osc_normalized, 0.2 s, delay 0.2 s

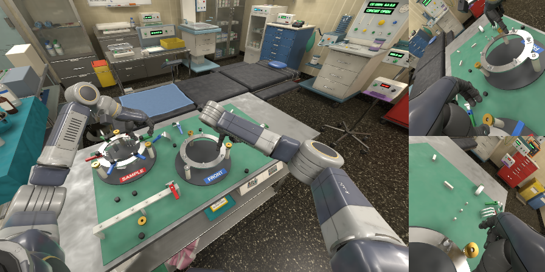R 599 -75 116, 0 0 -100, 63 -78 0, 70, tips 16 -11 123, 16 105 124, 6 43 74, -10 40 66, -22 39 60. L 563 282 179, 0 0 -100, -62 78 0, 40, tips 15 -19 124, 24 -74 125, 6 -74 125, -10 -40 66, -22 -39 60. Base. Camera 118 6 605, 73 4 -68, 6 -100 0

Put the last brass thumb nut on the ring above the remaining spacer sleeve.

[-0.125, 0.118, 0.087, -0.047, 0.035, 0.343, 0.21, 0.000, 0.048, 0.000, -0.001, -0.056, -0.001, 0.000, 0.000, 0.000, 0.000, 0.000, 0.000, 0.000, 0.000, 0.000, 0.000, 0.000, 0.000, 0.000, 0.000, 0.000, 0.18, 0.000, 0.000, 0.000, 0.000, 0.000, 0.000, 0.000, 0.000, 0.000, 0.000, 0.000, 0.000, 0.000, 0.000, 0.000, 0.000, 0.000, 0.000]
